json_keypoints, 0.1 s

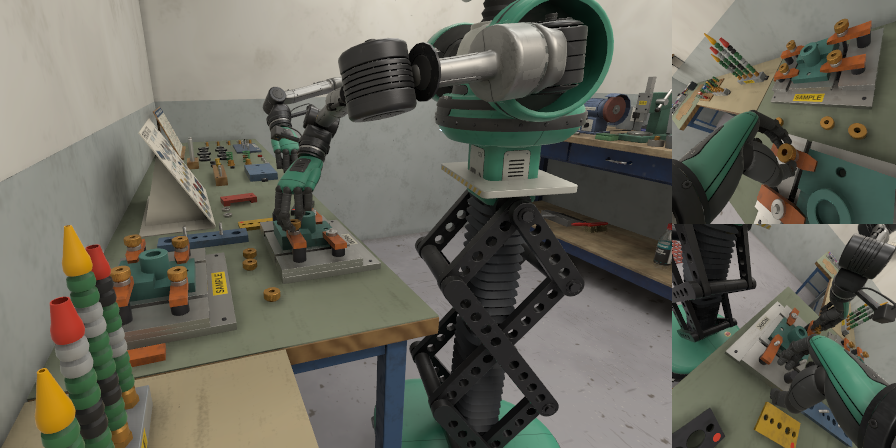R 441 -180 130, -1 1 -100, -35 94 1, 37, tips 15 21 124, 23 73 126, 6 73 125, -10 40 66, -22 39 60. L 438 78 99, 1 0 -100, -48 -88 0, 24, tips 15 -27 124, 23 -65 125, 6 -66 125, -10 -40 65, -21 -39 58. Base. Camera 389 890 381, -5 -94 -33, -100 5 -1
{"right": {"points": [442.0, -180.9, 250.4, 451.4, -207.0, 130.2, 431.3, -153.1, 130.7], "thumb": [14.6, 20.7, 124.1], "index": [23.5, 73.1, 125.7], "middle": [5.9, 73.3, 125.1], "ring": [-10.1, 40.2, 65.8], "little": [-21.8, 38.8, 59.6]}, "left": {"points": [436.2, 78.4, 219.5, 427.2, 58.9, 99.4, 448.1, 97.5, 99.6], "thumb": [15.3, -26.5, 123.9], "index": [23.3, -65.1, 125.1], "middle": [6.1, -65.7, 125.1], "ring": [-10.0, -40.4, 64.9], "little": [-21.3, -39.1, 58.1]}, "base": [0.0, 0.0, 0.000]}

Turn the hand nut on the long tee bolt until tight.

{"right": {"points": [441.9, -181.0, 250.4, 451.3, -207.1, 130.1, 431.3, -153.1, 130.6], "thumb": [14.8, 21.1, 124.2], "middle": [5.9, 73.3, 125.0], "ring": [-10.1, 40.2, 66.0], "little": [-21.1, 39.5, 58.7]}, "left": {"points": [436.3, 78.3, 219.8, 430.5, 65.6, 99.7, 444.9, 90.7, 99.9], "thumb": [15.6, -33.1, 122.7], "index": [23.2, -62.5, 124.1], "middle": [6.0, -63.2, 124.3], "ring": [-10.0, -40.3, 62.0], "little": [-20.7, -39.5, 56.8]}, "base": [0.0, -0.1, 0.000]}
